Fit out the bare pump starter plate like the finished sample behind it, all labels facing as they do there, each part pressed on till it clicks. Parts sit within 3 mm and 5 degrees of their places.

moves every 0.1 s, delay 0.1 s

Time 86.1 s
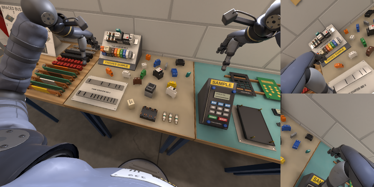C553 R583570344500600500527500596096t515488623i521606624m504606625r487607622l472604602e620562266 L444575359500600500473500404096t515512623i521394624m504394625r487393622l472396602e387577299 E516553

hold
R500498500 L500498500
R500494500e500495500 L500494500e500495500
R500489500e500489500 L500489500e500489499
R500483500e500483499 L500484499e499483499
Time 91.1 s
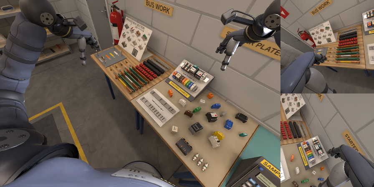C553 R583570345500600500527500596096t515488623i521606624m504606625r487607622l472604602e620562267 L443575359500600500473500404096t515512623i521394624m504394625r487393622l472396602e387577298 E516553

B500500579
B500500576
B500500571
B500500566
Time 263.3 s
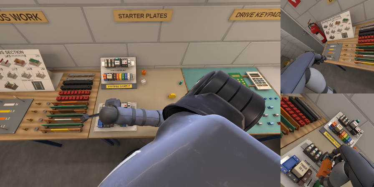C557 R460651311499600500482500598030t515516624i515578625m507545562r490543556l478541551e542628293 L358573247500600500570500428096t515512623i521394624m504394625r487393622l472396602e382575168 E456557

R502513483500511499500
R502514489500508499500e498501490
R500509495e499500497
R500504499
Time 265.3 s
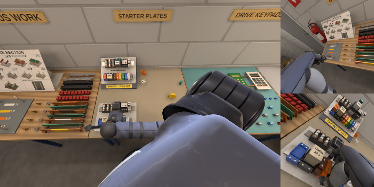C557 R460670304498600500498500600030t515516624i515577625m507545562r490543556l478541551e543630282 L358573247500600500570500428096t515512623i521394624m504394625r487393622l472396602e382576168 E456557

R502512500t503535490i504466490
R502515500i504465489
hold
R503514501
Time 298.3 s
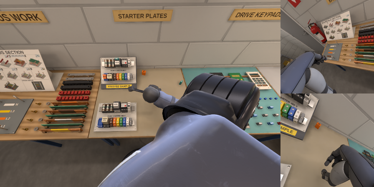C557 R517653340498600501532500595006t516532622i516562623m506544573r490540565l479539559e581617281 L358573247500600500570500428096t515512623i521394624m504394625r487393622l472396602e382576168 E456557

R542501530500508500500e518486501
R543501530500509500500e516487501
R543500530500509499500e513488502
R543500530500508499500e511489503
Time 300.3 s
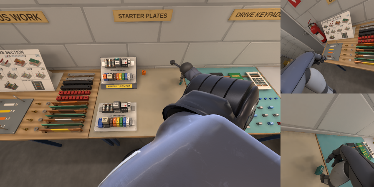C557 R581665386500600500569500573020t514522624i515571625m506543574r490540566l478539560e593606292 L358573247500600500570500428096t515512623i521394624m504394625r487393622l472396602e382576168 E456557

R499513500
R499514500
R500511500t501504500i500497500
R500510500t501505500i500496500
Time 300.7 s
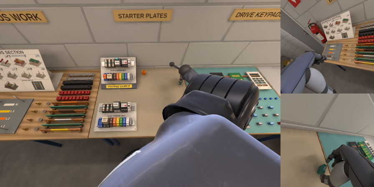C557 R581670386500600500569500573020t514522624i515571625m506543574r490540566l478539560e591607292 L358573247500600500570500428096t515512623i521394624m504394625r487393622l472396602e382576168 E456557

R500508500
R500505500t500504500i500496500
R500503499t500503500i500496500
Rt500503500i500496500
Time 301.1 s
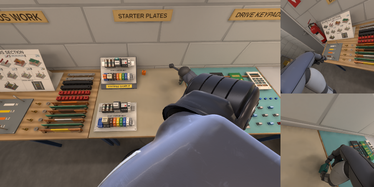C557 R581673386500600500569500573012t515528624i515567625m506543574r490540566l478539560e590608292 L358573247500600500570500428096t515512623i521394624m504394625r487393622l472396602e382576168 E456557

Rt500503500i500496500
Ri500497499
Rt500509498i501491498m500500498r500501498l501500498
R501499500t501515495i502485495m500500497r500500497
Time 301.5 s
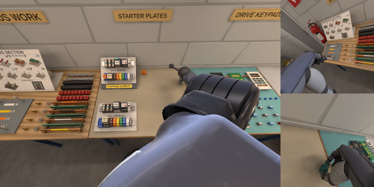C557 R581673386500600500569500573010t515529624i515565625m506543574r490540566l478539560e590608292 L358573247500600500570500428096t515512623i521394624m504394625r487393622l472396602e382576168 E456557

R500495500t501516495i502485495m500500497l501501497
R500487500t502517495i503483495m500500497r500500497e506494502
R499470499499499500500m500500497r500500497l501500498e511488502
R495455498500497500500m500500497r500500497l500500498e515485500
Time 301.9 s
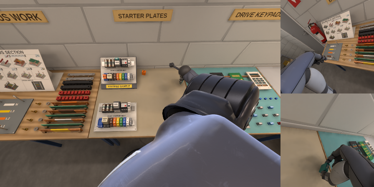C557 R581669385500600500569500573009t515530624i516564625m506544570r490540562l479540556e591607292 L358573247500600500570500428096t515512623i521394624m504394625r487393622l472396602e382576168 E456557

R486453494500492500500m500500497r500500497l500500498
R476461489500487500500
R470472487500483500500m500500497r500501497l500501498
R468482486499482500500
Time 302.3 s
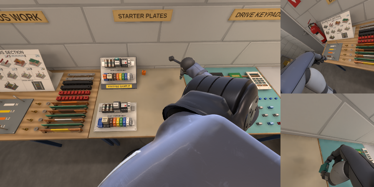C557 R574651382500600501558499581009t515530624i516564625m506544567r491540559l479540554e597602290 L358573247500600500570500428096t515512623i521394624m504394625r487393622l472396602e382576168 E456557

R467490486499481500500m500500497l500501498
R467494486500481500500m500501498r499501498l500501498e507491497
R468497486500481500500e507491498
R468498486500482500500e506493500
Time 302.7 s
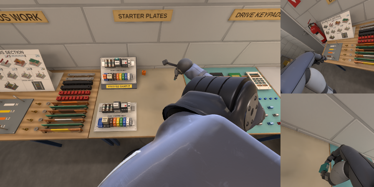C557 R560647376501600500534500594009t515530624i516564625m506544564r490541557l478541552e600599288 L358573247500600500570500428096t515512623i521394624m504394625r487393622l472396602e382576168 E456557

R467499486500482501500m500501499r500502499
R467499486500481501500
R468500486499481500500
R468499486499482500500
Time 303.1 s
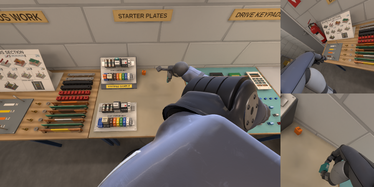C557 R546647370501600500507500600009t515530624i516564625m506545563r490543556l478542551e602596288 L358573247500600500570500428096t515512623i521394624m504394625r487393622l472396602e382576168 E456557

R467498486500482501500e502493509
R467499485500481501500e502492511
R468499485500481500500e501492513
R468499486500482500500e499494515
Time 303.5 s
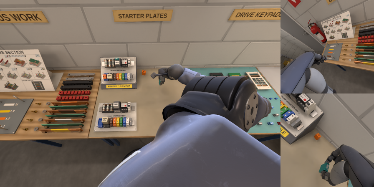C557 R532646364501600500479500598009t515530624i516564625m506545563r490543556l478542551e603593292 L358573247500600500570500428096t515512623i521394624m504394625r487393622l472396602e382576168 E456557

R467499486500482501500e498493517
R468499486500481501500e497493519
R467498486500481500500
R467499486499481500500
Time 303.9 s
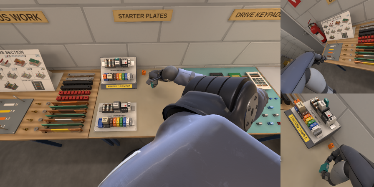C557 R518646358501600500454500589009t515530624i516564625m506545563r490543556l478542551e602590300 L358573247500600500570500428096t515512623i521394624m504394625r487393622l472396602e382576168 E456557

R468499486499482501500
R468499486500482501500
R468499486500482500500
R467499486500481500500
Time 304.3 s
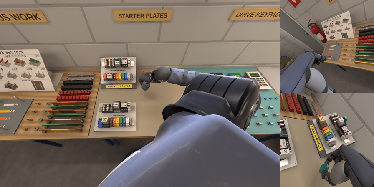C557 R504645352501600500432500573009t515530624i516564625m506545563r490543556l478542551e598589309 L358573247500600500570500428096t515512623i521394624m504394625r487393622l472396602e382576168 E456557

R467499486500481501500
R467498486499481501500
R468498486499482500500
R468499486500482500500
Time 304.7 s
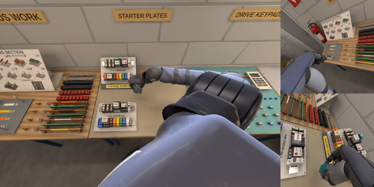C557 R490645346501600500414500551009t515530624i516564625m506545563r490543556l478542551e591590318 L358573247500600500570500428096t515512623i521394624m504394625r487393622l472396602e382576168 E456557

R468499485500482501500
R467499485500481501500
R467500486499481500500
R468500486499482500500t503516495
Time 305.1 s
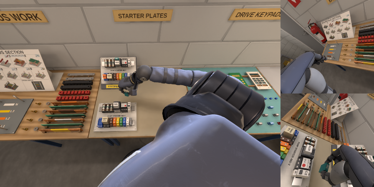C557 R476645340501600501403500526009t515530624i516564625m506545563r490543556l478542551e581596323 L358573247500600500570500428096t515512623i521394624m504394625r487393622l472396602e382576168 E456557

R470501487500483501500
R472503488500484501500
R479505490500488500500
R486505493500492500500
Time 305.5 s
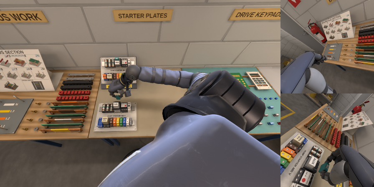C557 R464645334500600500400500502009t516530624i516564625m506545563r490543556l478542551e568601327 L358573247500600500570500428096t515512623i521394624m504394625r487393622l472396602e382576168 E456557

R493504497
hold
hold
hold
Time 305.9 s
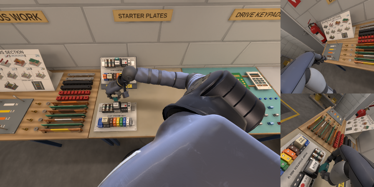C557 R461647333500600500400500497009t516530624i516564625m506545563r490543556l478542551e564603328 L358573247500600500570500428096t515512623i521394624m504394625r487393622l472396602e382576168 E456557

R500509499500499501500
R499518499
R500518499
R500512500
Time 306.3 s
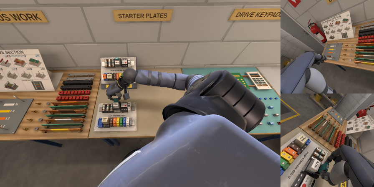C557 R461652333500600500400500496009t516530624i516564625m506545563r490543556l478542551e564604327 L358573247500600500570500428096t515512623i521394624m504394625r487393622l472396602e382576168 E456557

R501509500
R501508500
hold
hold
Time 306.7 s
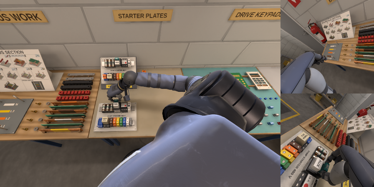C557 R461655333499600500400499496009t516530624i516563625m506545563r490543556l478542551e564605326 L358573247500600500570500428096t515512623i521394624m504394625r487393622l472396602e382576168 E456557

hold
hold
R501506500t502525491i503476490r500500501
R501508500t503531487i505470486
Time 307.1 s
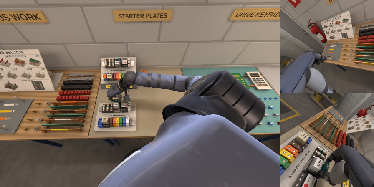C557 R461655333499600500400499496009t516530624i516563625m506545563r490543556l478542551e564605326 L358573247500600500570500428096t515512623i521394624m504394625r487393622l472396602e382576168 E456557

R502511500t503532486i506470486
R502514500t503533486i506469486r500500499
R502514500499500499500
hold
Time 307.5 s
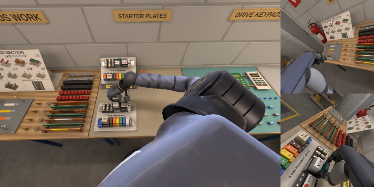C557 R461656334498600501400498496009t516531624i515563625m507545563r490543556l478542551e564605326 L358573247500600500570500428096t515512623i521394624m504394625r487393622l472396602e382576169 E456557

hold
R501507500t502525491i505476491
R500501500t500509498i501491498
R500500499t499499500i497500500
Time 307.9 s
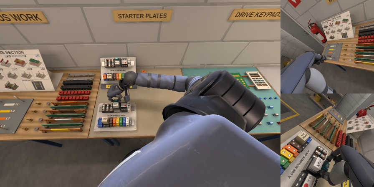C557 R461655334499600501400499496009t518531624i522563626m507545563r490543556l478542551e564605326 L358573247500600500570500428096t515512623i521394624m504394625r487393622l472396602e382576168 E456557

R501498497t497498500i493502499
R501492499t499498499i499503499
R501482501t500501499i500499499
R504468507500501500500t500496500i500503500m500500501r500500501
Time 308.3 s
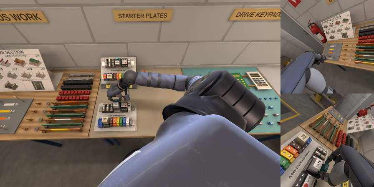C557 R461653333499600500400499496013t516528624i516566625m507545563r490543556l478542551e564605326 L358573247500600500570500428096t515512623i521394624m504394625r487393622l472396602e382576168 E456557

R509459516500502500500t499492500i499508500m500499505r500499502l500499501
R516463528500503500500m500499506r500498506l500498505
R522473537500504500500t499494500m500500506r500499504l500499504
R526485544499505500500m500500506r500497504l500499503
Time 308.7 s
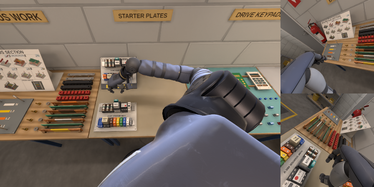C557 R466638342499600500400499500023t515521624i515573625m507544568r490541560l478540554e568597331 L358573247500600500570500428096t515512623i521394624m504394625r487393622l472396602e382576168 E456557

R528493546499505500500t500499501m500499505r500498504l501498503
R528499547500505500500
R528502548500506500500l501499502
R528503547500506499500i500500501m500500501r500501501l500500501
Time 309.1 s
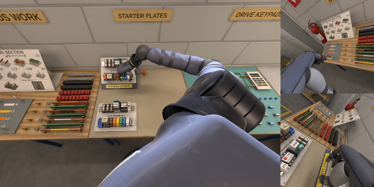C557 R478635361499600500400499507025t515519625i515574625m507543573r490539564l479538557e575588333 L358573247500600500570500428096t515512623i521394624m504394625r487393622l472396602e382576168 E456557

R527503547500506499500r500501501l500501501
R527503547501505500500r500501501
R528503547501505500500r500500501l500501501
R528504547500506500500
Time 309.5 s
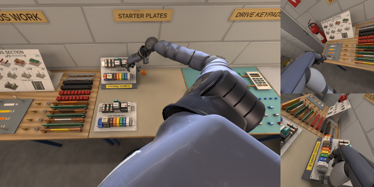C557 R489637381499600500401499515025t515519625i515574626m507543574r490540565l479539559e578584334 L358573247500600500570500428096t515512623i521394624m504394625r487393622l472396602e382576168 E456557

R527507546500506499500l500500501
R526512545500505499500
R525517543501505500500
R522528538501504500500
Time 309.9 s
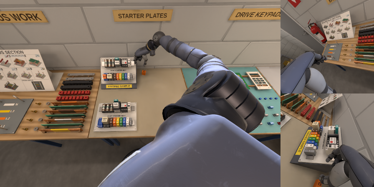C557 R501640401500600499403500523025t515519625i515574626m507543574r491540566l479539560e574585336 L358573247500600500570500428096t515512623i521394624m504394625r487393622l472396602e382576168 E456557

R518538530501504499500
R511544518
R505544508
R501536501
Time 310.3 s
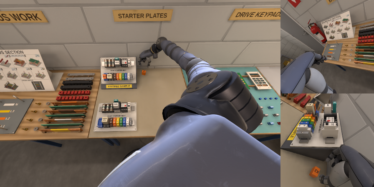C557 R507656412500600500404500527025t515519625i515574626m507543574r491540566l479539560e563591338 L358573247500600500570500428096t515512623i521394624m504394625r487393622l472396602e382576168 E456557

R500526499
R500513500
R500504500500500500500
hold
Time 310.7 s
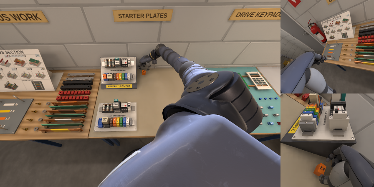C557 R507666412500600500404500527025t515519625i515574626m507543574r491540566l479539560e557595337 L358573247500600500570500428096t515512623i521394624m504394625r487393622l472396602e382576168 E456557

hold
R500507500
R500513499
R499514499
R499511500t500505500i500494500
